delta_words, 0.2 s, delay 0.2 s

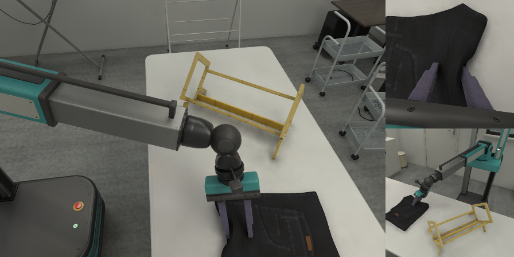R 118 718 301, 17 89 -43, -98 19 2, 47. Camera 742, 0 73 69, 100 0 0

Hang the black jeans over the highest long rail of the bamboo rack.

R right 5 away 1 tipaway 0 close 15
